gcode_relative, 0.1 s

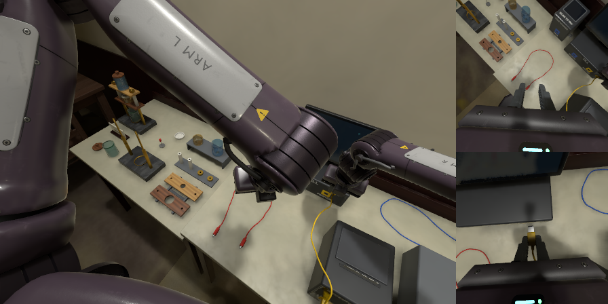R 625 -153 132, 30 -6 -95, -19 -98 0, 15. L 408 82 317, 35 20 -92, 50 -87 -1, 28. Base. Camera 130 31 735, 63 27 -73, 39 -92 0

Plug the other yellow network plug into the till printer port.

T1 G91 G1 X-0.1 Y1.2 Z-6.6 A0.0 B0.0 C0.0 S0.2
